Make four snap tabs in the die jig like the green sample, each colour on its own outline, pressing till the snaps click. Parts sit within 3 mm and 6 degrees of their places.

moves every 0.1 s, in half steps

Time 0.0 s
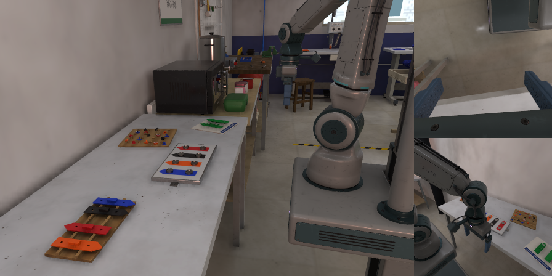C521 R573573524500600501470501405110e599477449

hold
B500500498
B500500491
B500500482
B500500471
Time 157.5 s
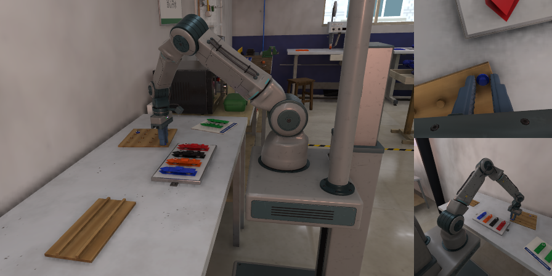C521 R452623554500600500467500406020e488511494

hold
hold
hold
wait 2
R500482500
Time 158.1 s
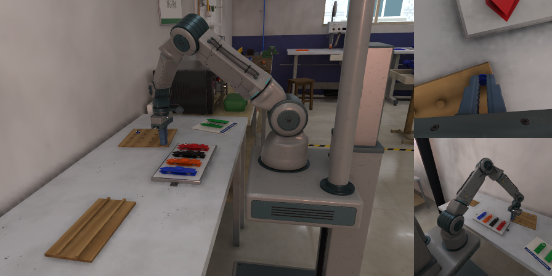C521 R452623554500600500466500406009e488511494

R502462495
R511446474
R522444448500498500500
R534456415500494500500
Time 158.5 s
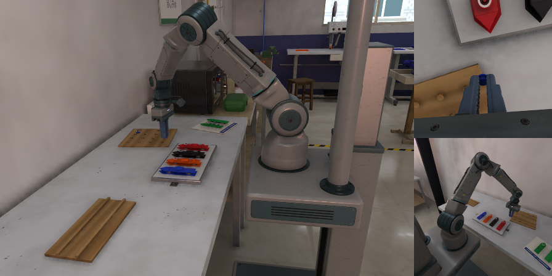C521 R455612547499600500467500405009e494504488

R546474390499492498500e557444429
R550486380499492498500
R550488380499492498500
R550486380500492500500
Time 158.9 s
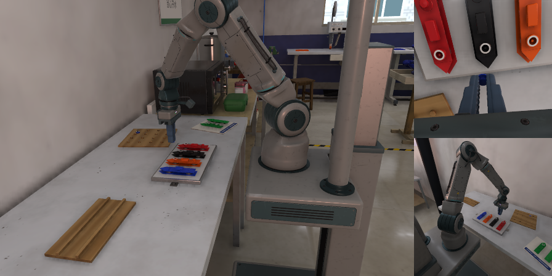C521 R465609522499600500473500404009e507492475

R550486380500492500500
R552488379500492500500
R551492382499494498500
R546498390499496498500e568476472
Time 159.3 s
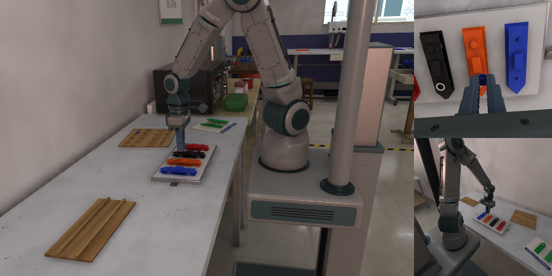C521 R476607497499600501478501402009e525483467

R540502402e555484477
R529504428e538490487
R520504455e522494495
R509502479
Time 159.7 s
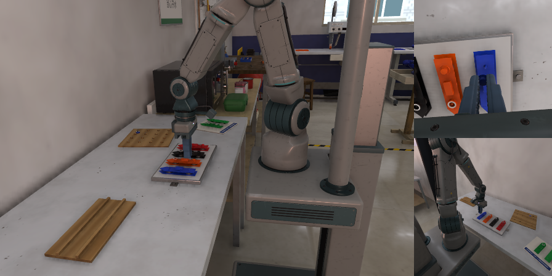C521 R481607483499600501478501402009e534481463

hold
hold
R500500500
R500504500
R500516500
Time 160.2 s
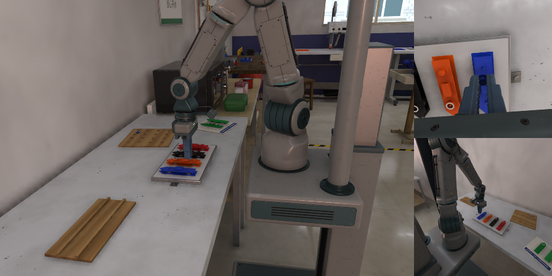C521 R481608483499600501478500402009e534481463

R500530500
R499540498
R499542498
R500534500
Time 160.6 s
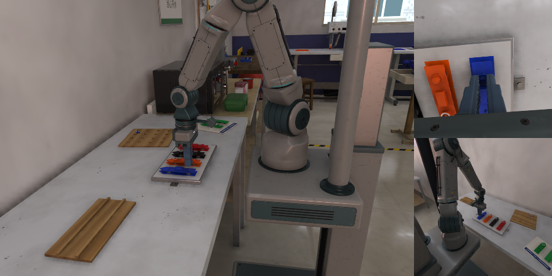C521 R481615483500600501478501402009e527484461

R500524500
R500518500
R500516500
R500518500
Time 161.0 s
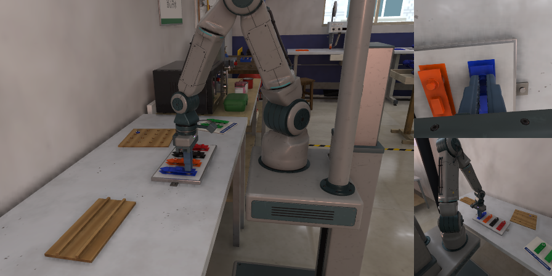C521 R481618483499600500478500402009e523485460

R500524500
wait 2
R500522500
hold
R500520500
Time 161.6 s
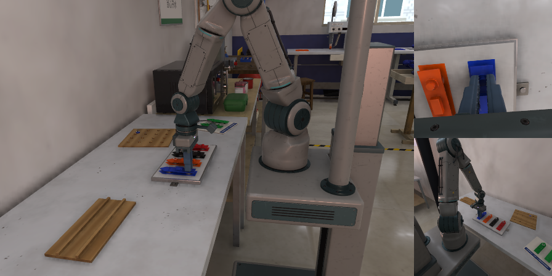C521 R481619483499600500478500402009e522485461

R502512499
R502502499
R502500499
R502500499500500500510
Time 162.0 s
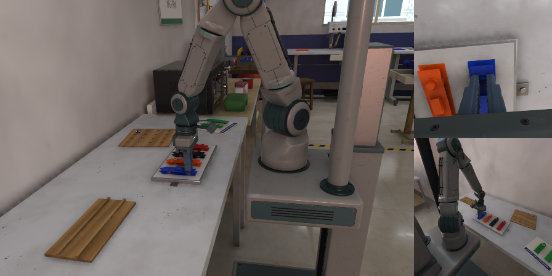C521 R481619483499600501478500402009e523485461

hold
hold
hold
R500496500
R500480500
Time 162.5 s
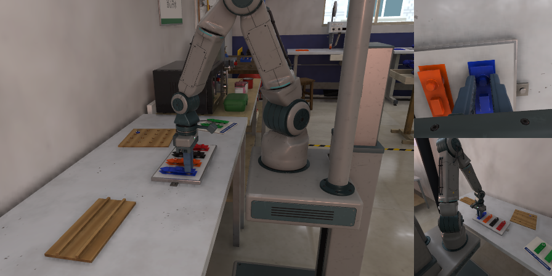C521 R481619483499600501478500402019e523485461

R496464506500502500507
R481456532501508502500
R461458564502516504500e501498508
R444472595504526505500
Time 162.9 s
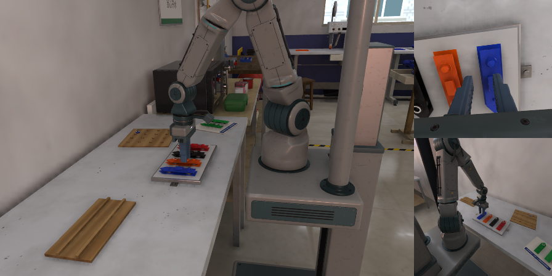C521 R477610489498600501473500404026e528483462

R435490609504530505500
R429500618504532505500
R426500621505532507500
R428498620507532506500
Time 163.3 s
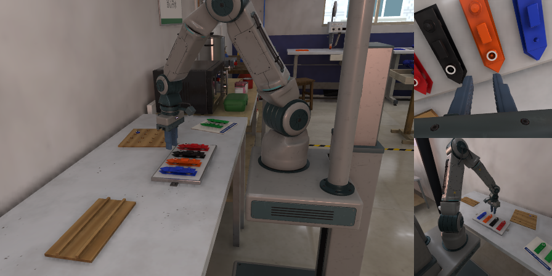C521 R463609513495600505452502412026e513490466

R430498620507532506500
R430498620505532507500
R430496620505532507500e427556543
R428496620505532507500e429562544
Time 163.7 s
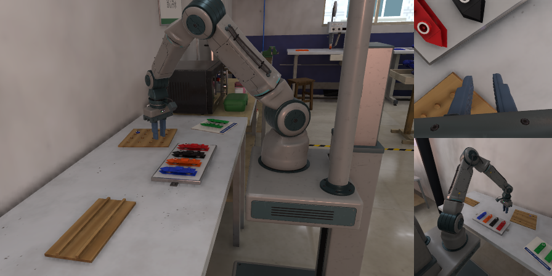C521 R448608538493599509433502426026e497500474

R428498618508532508500e434568551
R431498621508532508500e441572561
R431498621505532507500e446576568
R428500620505532507500
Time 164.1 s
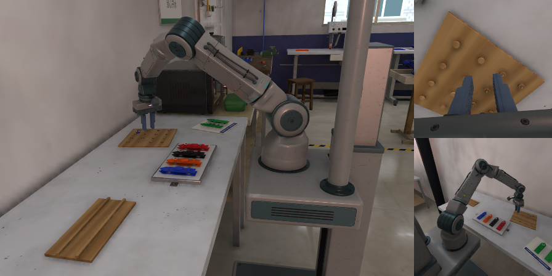C521 R434608563492599515417502444026e484516487

R429502618505530507500
R435508611505522507500
R441516598
R456518572
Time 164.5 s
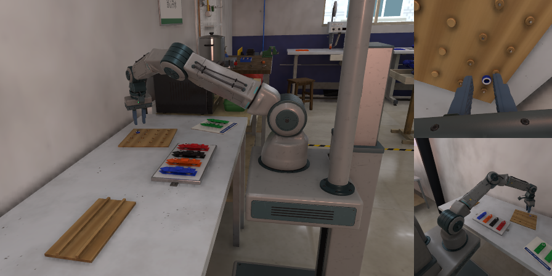C521 R420610586492598518410500457026e477534506

R471514544501500502500
R486504519
R494500507
hold
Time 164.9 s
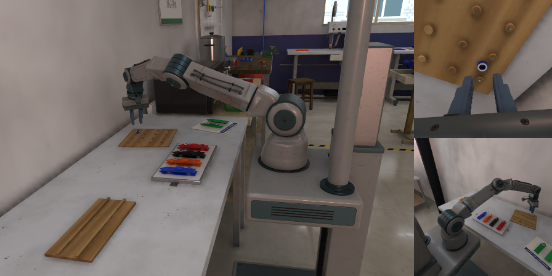C521 R416612592491598519409500458026e477541514

R500500500
R500502500
R499516503
R498532505
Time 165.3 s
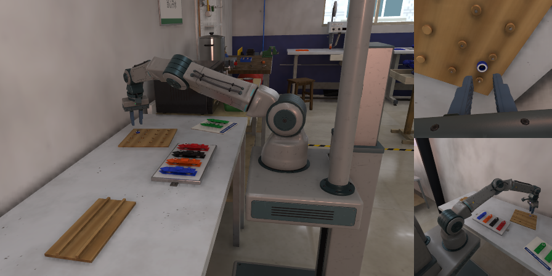C521 R416613592491598519410500457026e477542514

R497544508
R497544508
R499536507
R498522505502500499500
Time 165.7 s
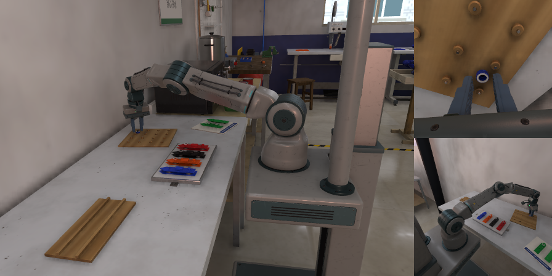C521 R416622594491598519409500457026e477547516

R498510501
hold
hold
R500500500500500500474
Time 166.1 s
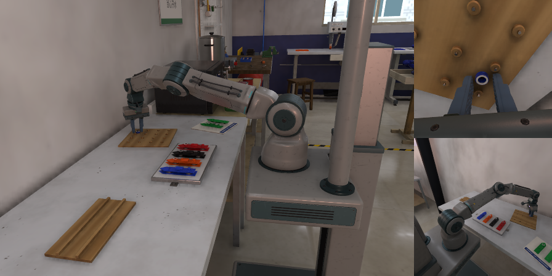C521 R415623594491598519409500457026e476548517

R500500500
hold
hold
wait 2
R500478500
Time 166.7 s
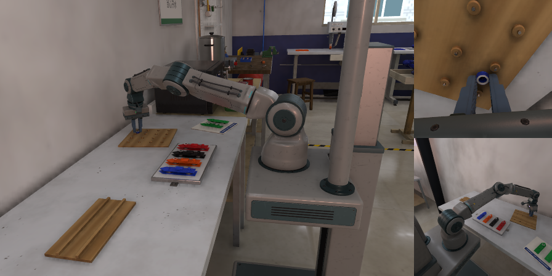C521 R415623594491598519409500457016e476548517

R502456495
R515444468500492500500e503440454
R530448431500480500500e501410418
R544462396500472500500
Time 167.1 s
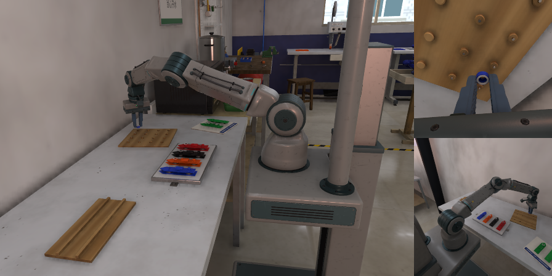C521 R418613587490598519412500452016e477536508

R555480376500466500500
R560492367499464498500
R560492367499464498500
R558490368499464498500e557414423
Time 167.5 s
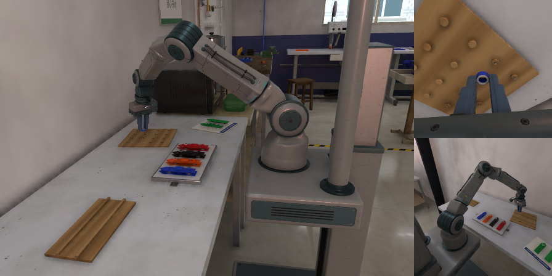C521 R430610561485598516427500431016e485513487

R558490368499462498500e564420430
R558492368499462498500e573426440
R558492368499464498500e578432448
R558490368499464498500e581438454
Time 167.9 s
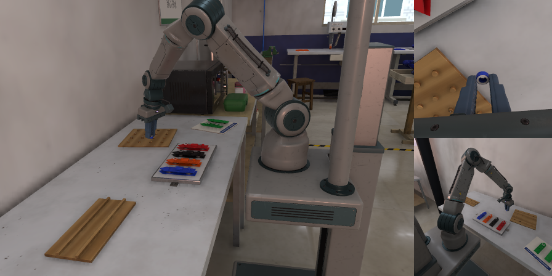C521 R441608537482598512445500416016e500497474

R556490369500464500500e583442459
R557492371500464500500e586450467
R557494371499466498500e584458472
R555498376499474498500e575468471
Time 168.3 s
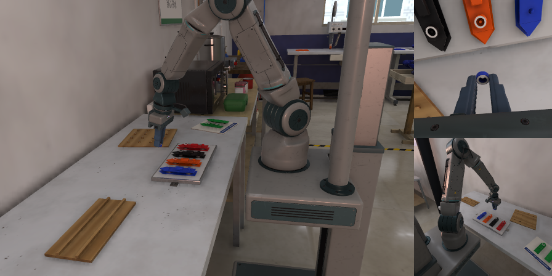C521 R454606506479598507472501404016e518486467

R549504389499486498500e562476472
R537508418498494501500e541486479
R524506449e524492486
R512502476e510496494
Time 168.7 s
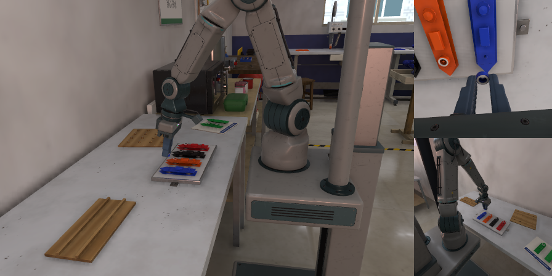C521 R463607488478597505478500402016e528483462

R503500492499500498500e503500497
Re499502498
hold
R500504500
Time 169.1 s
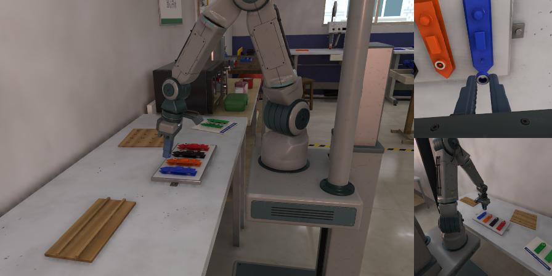C521 R463607487479598505478500402016e528483462

R500522500
R500540500502500499500
R500546500
R502542499
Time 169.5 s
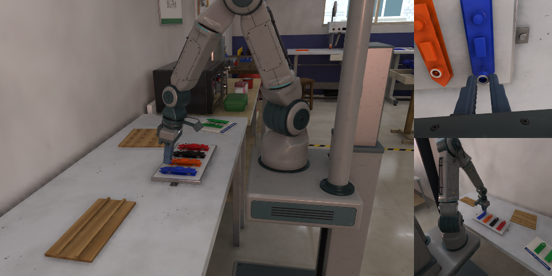C521 R463614487480598506478501402016e522485461

R501532502
R500524500
R500520500
R500524500
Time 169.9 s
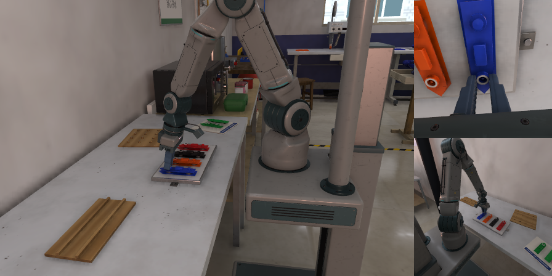C521 R463618487479598506478501402016e518487463

hold
hold
hold
R500510500
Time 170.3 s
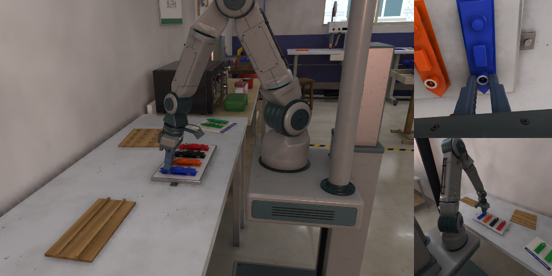C521 R463618487478597505478500402016e518487464

R502502499
R502500499
R502500499499500498510
hold
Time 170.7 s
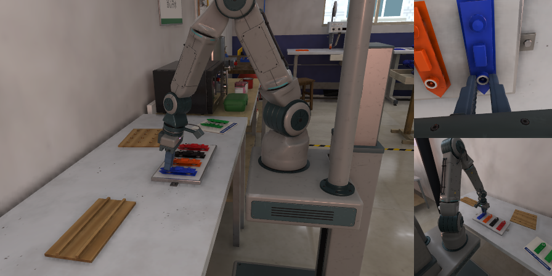C521 R463618487479598505478501402025e519487463

hold
hold
R500496500
R498484501
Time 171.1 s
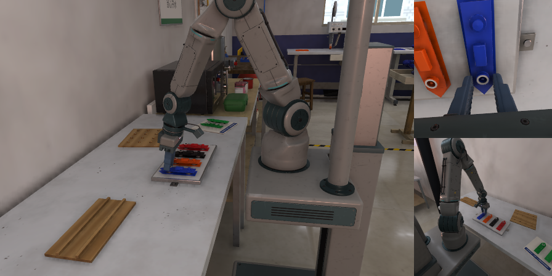C521 R463618487480598505478501402026e519487463

R500466500500500500540
R510442504498500496540
R525424509498500490540
R546412518495500483540
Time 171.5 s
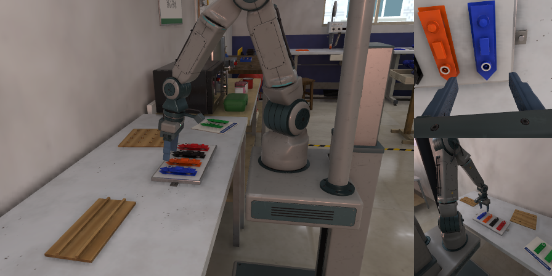C521 R467605488484599504479501402083e529483462

R562410524494500474540
R565416527494500474512
R557428524496500480500
R540448518497500488500
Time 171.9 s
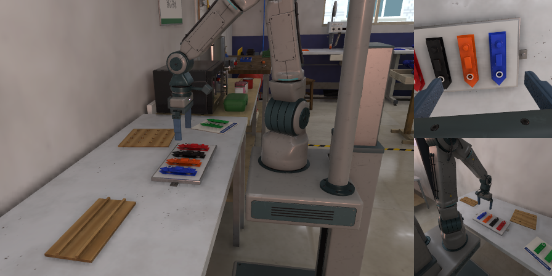C521 R479588493499600500479500402110e546477474

R525468514
R511486506
hold
hold
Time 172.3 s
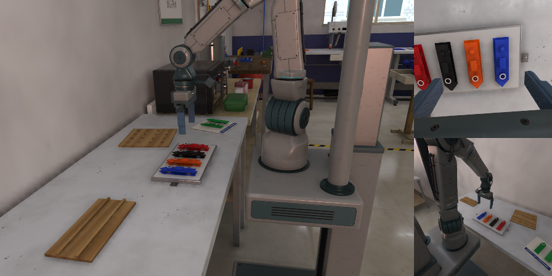C521 R481585494500600500479500402110e552476481

R500500500
hold
hold
hold
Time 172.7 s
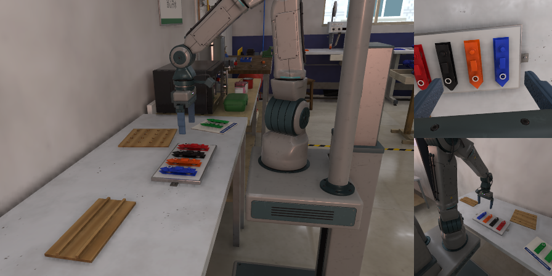C521 R481585494500600500479500402110e552476481

hold
hold
hold
hold
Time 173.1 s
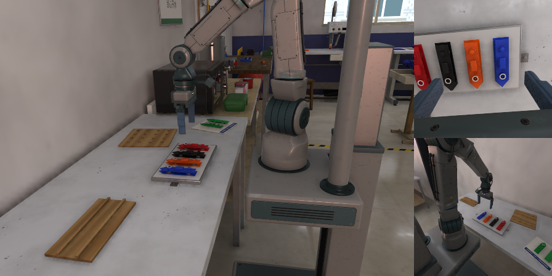C521 R481585494500600500479500402110e552476481

hold
hold
hold
hold
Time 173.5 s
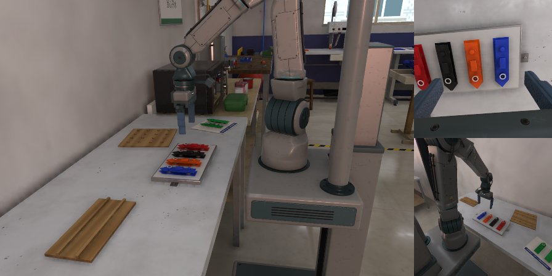C521 R481585494500600500479500402110e552476481

done
